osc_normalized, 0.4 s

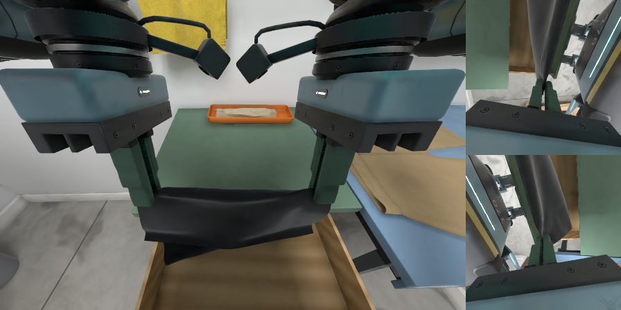R 342 -106 996, -33 -3 -94, 94 1 -33, 3. L 340 100 998, -33 0 -94, -94 1 33, 7. Base. Head 0 45. Camera 241 0 1155, 71 0 -71, 0 -100 0

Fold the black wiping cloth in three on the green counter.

[0.320, 0.011, 0.076, 0.002, -0.130, 0.001, 1.00, 0.317, -0.006, 0.082, -0.002, -0.135, -0.002, 0.92, 0.000, 0.000, 0.000, 0.000, 0.000]
